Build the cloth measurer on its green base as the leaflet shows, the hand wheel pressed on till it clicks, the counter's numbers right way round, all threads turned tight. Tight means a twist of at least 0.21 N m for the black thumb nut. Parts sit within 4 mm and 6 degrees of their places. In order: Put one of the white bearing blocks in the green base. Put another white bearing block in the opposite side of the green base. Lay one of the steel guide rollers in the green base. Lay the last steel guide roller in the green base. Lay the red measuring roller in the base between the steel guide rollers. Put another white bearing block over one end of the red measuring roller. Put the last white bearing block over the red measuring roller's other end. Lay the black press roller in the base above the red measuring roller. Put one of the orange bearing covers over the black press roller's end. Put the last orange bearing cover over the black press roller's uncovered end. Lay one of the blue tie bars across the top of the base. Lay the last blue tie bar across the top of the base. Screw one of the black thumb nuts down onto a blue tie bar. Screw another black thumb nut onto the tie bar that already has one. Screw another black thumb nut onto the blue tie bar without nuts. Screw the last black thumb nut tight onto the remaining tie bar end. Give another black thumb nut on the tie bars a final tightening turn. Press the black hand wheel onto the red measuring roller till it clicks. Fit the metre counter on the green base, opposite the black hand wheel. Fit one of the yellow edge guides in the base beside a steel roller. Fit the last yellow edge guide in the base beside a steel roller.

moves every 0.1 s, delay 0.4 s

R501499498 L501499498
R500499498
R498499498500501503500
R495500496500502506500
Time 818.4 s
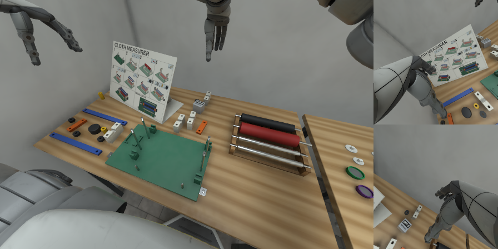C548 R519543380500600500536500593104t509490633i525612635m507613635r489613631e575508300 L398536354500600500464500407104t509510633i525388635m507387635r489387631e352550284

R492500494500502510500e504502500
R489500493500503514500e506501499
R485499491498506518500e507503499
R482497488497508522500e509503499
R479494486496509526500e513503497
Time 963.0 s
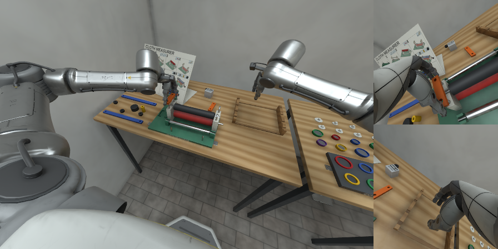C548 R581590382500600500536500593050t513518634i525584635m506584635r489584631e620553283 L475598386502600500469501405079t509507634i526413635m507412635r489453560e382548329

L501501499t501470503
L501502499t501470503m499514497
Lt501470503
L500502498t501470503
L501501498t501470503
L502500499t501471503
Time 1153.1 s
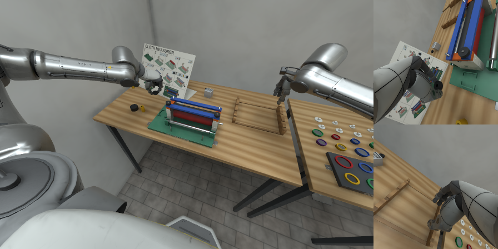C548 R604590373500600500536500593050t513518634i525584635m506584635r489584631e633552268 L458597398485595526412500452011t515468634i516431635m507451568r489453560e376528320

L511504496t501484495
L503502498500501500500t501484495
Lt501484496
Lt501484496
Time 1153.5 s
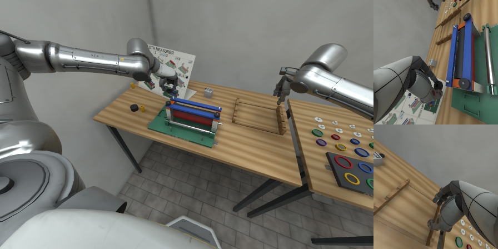C548 R604591373500600500536500593050t513518634i525584635m506584635r489584631e633553268 L476593393490596527406500466011t515468634i516431635m507451568r489453560e382528327

Lt501484496
Lt501483495
Lt501483495
L500499499t501483495
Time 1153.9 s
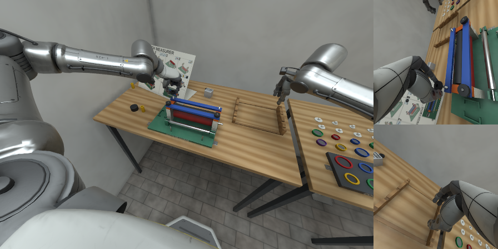C548 R604590373500600500536500593050t513518634i525584635m506584635r489584631e633553268 L477594392490596527405500467011t515469634i516431635m507451568r489453560e383529327

Lt501484495
Lt501484495
Lt501484495
Lt501484495
L500500499t501484495
L500502499t501484495
L501504498t501484496
L501505498501500500500t501484496
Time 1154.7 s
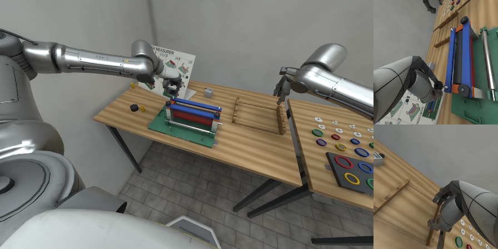C548 R604590373500600500536500593050t513518634i525584635m506584635r489584631e633553268 L477594392490596527405500467011t515468634i516431635m507451568r489453560e383529327

L500505498t501484496
L500505498t501483495
L500505498t501483495
L500504499t501483495
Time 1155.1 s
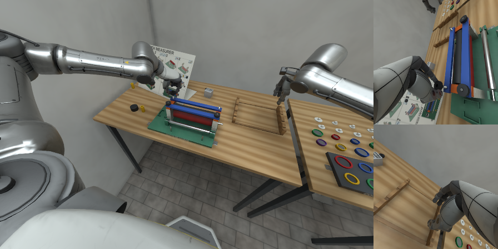C548 R604590373500600500536500593050t513518634i525584635m506584635r489584631e633553268 L478596392490595528405500467011t515469634i516431635m507451568r489453560e383530327

L500504499t501483495
L500505498t501483495
L500504498t501483495
Lt501484495
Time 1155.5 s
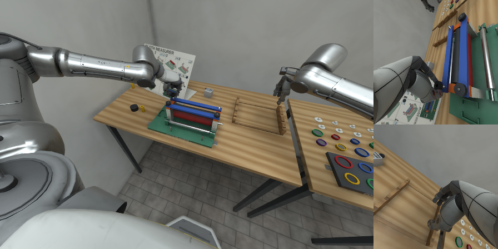C548 R604590373500600500536500593050t513518634i525584635m506584635r489584631e633553268 L477598392490595528405500467011t515468634i516431635m507451568r489453560e383531328

Lt501484495
Lt501484495
Lt501484495
Lt500492498i501509498
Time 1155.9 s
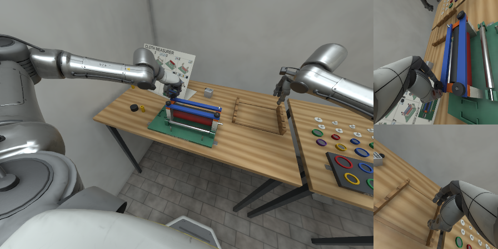C548 R604590373500600500536500593050t513518634i525584635m506584635r489584631e633553268 L477600392490595528405500467013t515470634i516430636m507451568r489453560e383532328

Lt500500501i500501500
Lt500501500i500499500
hold
Lt500500499i500500499
Lt500501500i500499500
Lt499505500i500495500m500500501
Lt499508500i501491500m500501506r500502505
Lt499506500i500494500
Lm499500506r500501506
Lm499500506r500501506
Lm500501506
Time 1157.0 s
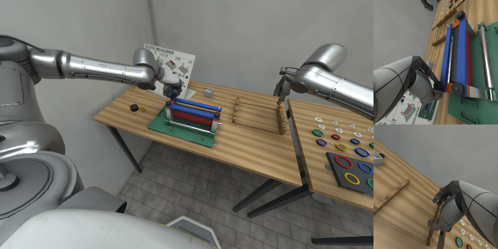C548 R604590373500600500536500593050t513518634i525584635m506584635r489584631e633553268 L477600392490595528405500467020t514474634i516424636m507452570r489454561e383532328

L501499499498500499500m500500502r500501503
L500499500494500498500m500500502r500501502
L499498501491500497500
L499498501490500496500m500500502
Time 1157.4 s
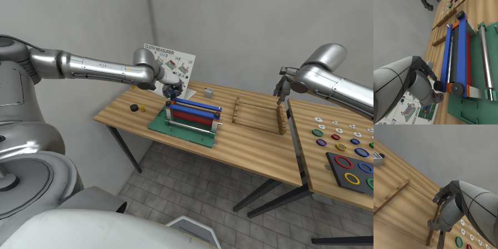C548 R604590373500600500536500593050t513518634i525584635m506584635r489584631e633553268 L477600392490595528405500467025t514478634i516421636m507453578r489456570e383532328

L500498500489500496500
L500498500489500496500
L500498500490500497500
L500499499492500498500e508500506
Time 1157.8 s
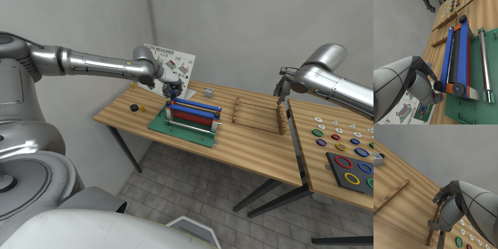C548 R604590373500600500536500593050t513518634i525584635m506584635r489584631e633553268 L477600392495598517405500467024t514478634i516421636m507453580r489457571e384530329

L497499494495500498500
L492498485498500499500
L488499481
L485499485
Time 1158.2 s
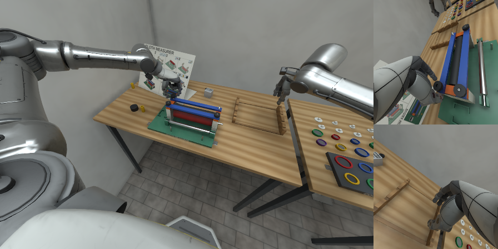C548 R604590373500600500536500593050t513518634i525584635m506584635r489584631e633553268 L477600392499600502405500467025t514478634i516421636m507453580r489457571e387530330

L484500492i500504499
L483500500i500506499
L484500508i500508499
L486500515i499508499
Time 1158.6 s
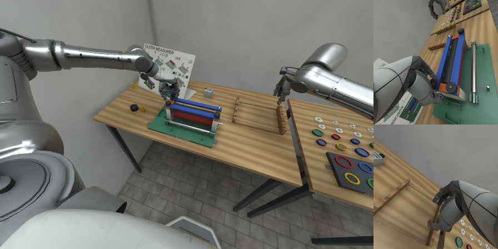C548 R604590373500600500536500593050t513518634i525584635m506584635r489584631e633552268 L473599386501600500405501468027t514478634i516416636m507453580r489457571e382528326

L492500521i497508499
L501501522i497500500e513501512
L510502515i497495501
L517500506i497492501
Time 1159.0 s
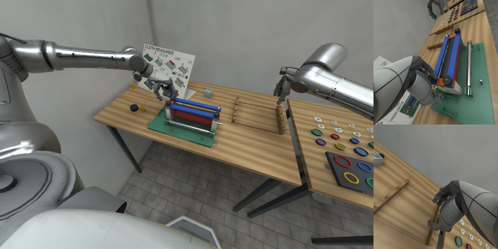C547 R604590374500600500536500593050t513518634i525584635m506584635r489584631e632553269 L467599388501600500405501469022t514478634i520426635m507453580r489457571e379529325

L519499497i497491501
L517499490i498491501
L513499483i499493500
L505498480
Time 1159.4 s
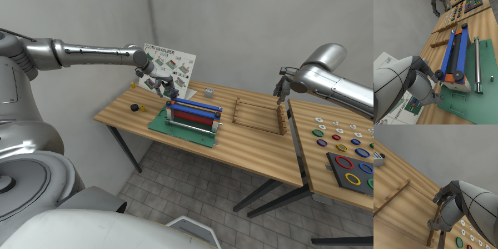C548 R604590373500600500536500593050t513518634i525584635m506584635r489584631e633553268 L470600394501600499405501468021t514477634i516429634m507453580r489457571e384529328

L497498482i500501500
L490499487i500502500
L485500493i501505500
L483500500i501507500
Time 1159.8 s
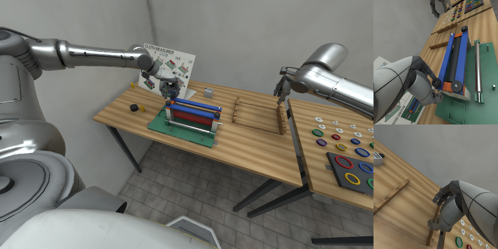C548 R604590373500600500536500593050t513518634i525584635m506584635r489584631e633552268 L475600389500600500406500467026t514477634i515417635m507453580r489457571e384529328

L483500507i500510500
L486500515i499511499
L492501521i496512498
L498501525i494514498
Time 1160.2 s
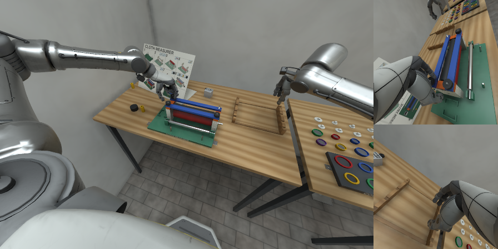C548 R604590373500600500536500593050t513518634i525584635m506584635r489584631e632553268 L470600385501600500405501468028t514478634i517414636m507453580r489457571e380528324

L502502525i491513498
L507502523e514498511
L509502518i487506497e512497509
L509502511i486500498
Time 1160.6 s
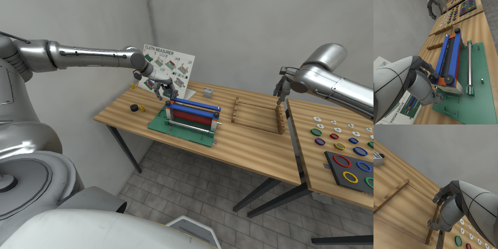C547 R604590374500600500536500593050t513518634i525584635m506584635r489584631e632553271 L469600390501600499404500471025t514478634i525420636m507453580r489457571e381530329

L505501505i486496499
L498501497i490501498
L496499487
L496496488
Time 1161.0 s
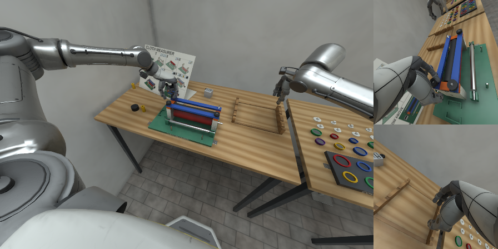C547 R604590375500600500535500593050t513518634i525584635m506584635r489584631e632553271 L475600391501600499404501471022t514477634i520425635m507453580r489457571e386530332

L498497493
hold
Li496508498
Li496508499
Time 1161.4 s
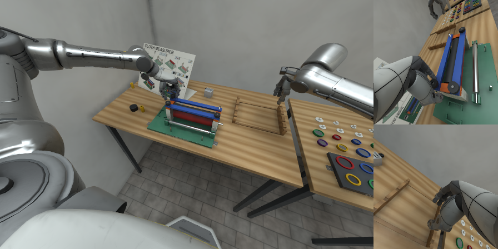C548 R604590373500600500536500593050t513518634i525584635m506584635r489584631e633552268 L475600387501600500405500468026t514477634i515418635m507453580r489457571e384528327

L496499497
L489499493i497508499
L484500494
L481500500
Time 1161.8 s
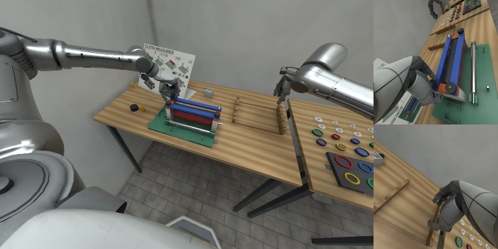C548 R604590373500600500536500593050t513518634i525584635m506584635r489584631e633552268 L475600387500600500405500468025t514478634i515420635m507453580r489457571e383528327

L482500509i498509498
L486500518
L495501518
L505500516i496497500
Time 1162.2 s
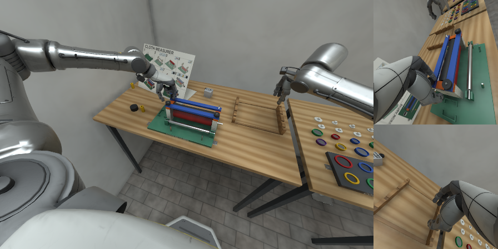C547 R604590373500600500536500593050t513518634i525584635m506584635r489584631e632553269 L470600385501600500405500469024t514478634i515423635m507453580r489457571e380528325

L512498511i496495501
L517498505i496493501
L518498498i496491501e512500510
L517499490i496492500e509498507
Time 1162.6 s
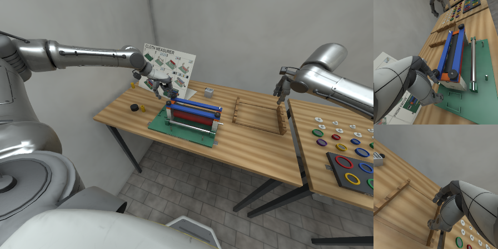C548 R604590373500600500536500593050t513518634i525584635m506584635r489584631e633553268 L467600392501600499405501468020t514478634i516430634m507453580r489457571e382529326

L513499483i496493500e503498502
L506498480i497498500e498498498
L497498481i498502500
L489500486i500503500
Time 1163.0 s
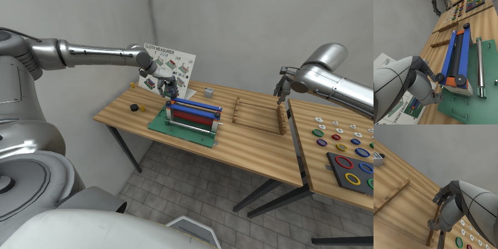C548 R604590373500600500536500593050t513518634i525584635m506584635r489584631e633552267 L474600392500600500406500467025t514477634i515420635m507453580r489457571e386529328

L485501493i500506499
L483500501i501508499
L483500508i500511499
L485500515i499514499
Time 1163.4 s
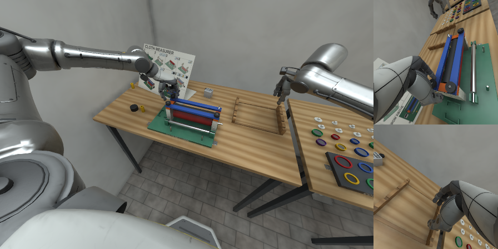C548 R604590373500600500536500593050t513518634i525584635m506584635r489584631e633553268 L473600386500600500405500467028t514478634i514415636m507453580r489457571e382528326

L491500521i498515498
L496500524i495518497
L502501524i492518497
L507501522i490516497
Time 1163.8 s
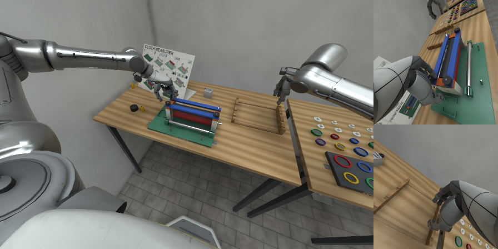C547 R604590373500600500536500593050t513518634i525584635m506584635r489584631e632553269 L468600387501600499405500470029t514478634i521412637m507453580r489457571e380528325

L508501518i489512497
L508501511i489507497
L503501500i492513496e501494499
L499498484i497511497
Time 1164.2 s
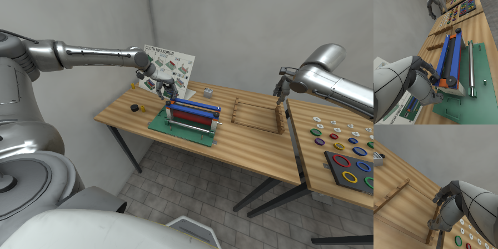C547 R604590375500600500535500593050t513518634i525584635m506584635r489584631e632553271 L472600391501600498404500472022t514478634i525426636m507453580r489457571e384531331

L493496478i497508498
L487498481
L483499491
L481500502
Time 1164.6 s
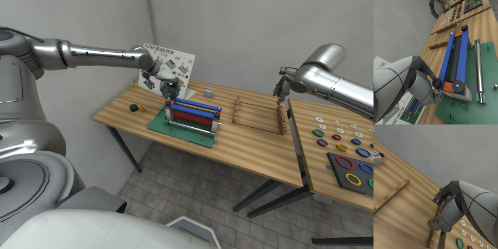C548 R604591373500600499536501593050t513518634i525584635m506584635r489584631e632552267 L475601389501600500405500468024t514477634i515422635m507453580r489457571e384528327

L484501509i497505499
L490500514i497498500
L498499515i498493501
L505499514i499491502
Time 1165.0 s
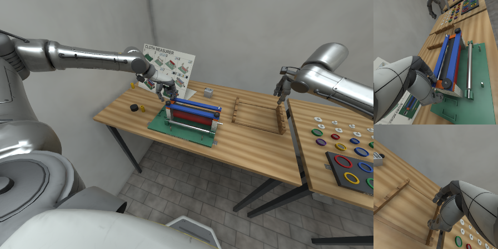C548 R604590373500600500536500593050t513518634i525584635m506584635r489584631e633552269 L469600386500600500405500468019t514477634i516431633m507453580r489457571e380528325

L511499511i499489502
L517500506i499488502
L519500498i499488501e512500510
L517499490i499491501e508498506
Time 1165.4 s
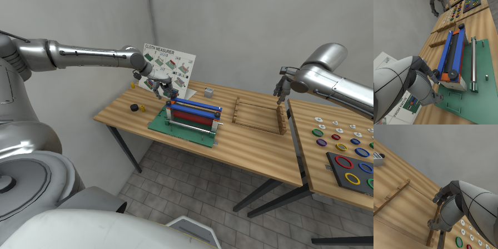C548 R604590373500600500536500593050t513518634i525584635m506584635r489584631e633552268 L467600392501600500405501467019t514477634i516431634m507453580r489457571e382529326

L512498488i500495500e504499503
Li501500500e504499503
L501499497i501504500
Li501505500
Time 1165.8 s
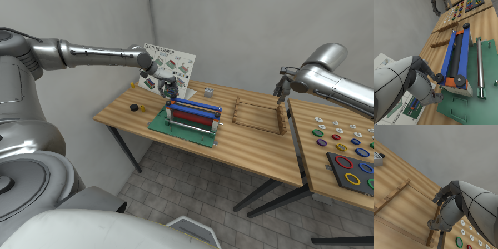C548 R604590373500600500536500593050t513518634i525584635m506584635r489584631e633552268 L474601392500600499406500467026t514477634i515417636m507453580r489457571e385529329

hold
L500498495
L498497487i500503499
L494497484
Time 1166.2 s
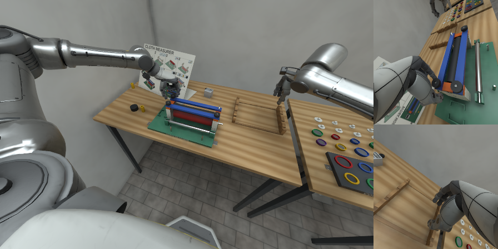C548 R604590373500600500536500593050t513518634i525584635m506584635r489584631e633553268 L475601391500600500405500467026t514478634i516419636m507453580r489457571e386528329

L489498486i500504499
L485499492i500507499
L482499500i500509499
L483499508i499509499
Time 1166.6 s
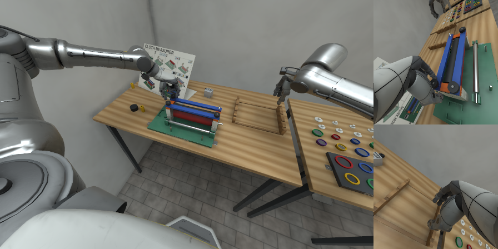C548 R604590373500600500536500593050t513518634i525584635m506584635r489584631e633553268 L474600387500600500405500467027t514478634i516417636m507453580r489457571e383527327

L487500515i498508499
L495500519
L504501518i498498501
L511500513i498495501
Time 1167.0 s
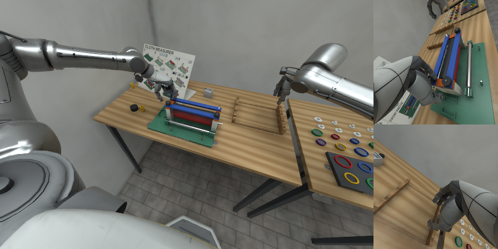C547 R604590373500600500536500593050t513518634i525584635m506584635r489584631e632553269 L468600387500600500405500468022t514478634i518425635m507453580r489457571e380527324

L517499506i498493502
L518498497i499493501
L516499490i499492501
L512499484i500495500
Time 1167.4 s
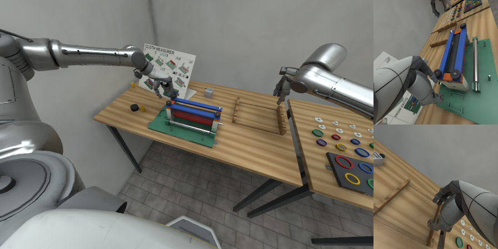C548 R604590373500600500536500593050t513518634i525584635m506584635r489584631e633553268 L469601393501600499405500468021t514477634i516428635m507453580r489457571e383529327

L505499481e499495498
L497498482
L489499486i501503500
L485500492
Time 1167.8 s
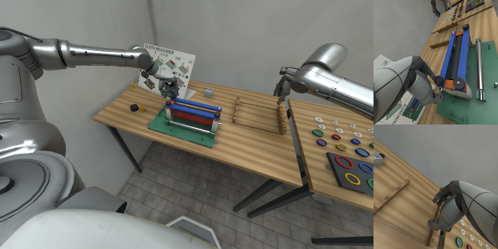C548 R604590373500600500536500593050t513518634i525584635m506584635r489584631e633552268 L475601391500600500406500467026t514477634i515418636m507453580r489457571e385529328

L482500499i501508499
L483500507i500510499
L487500515i499510498
L494500521i497508499
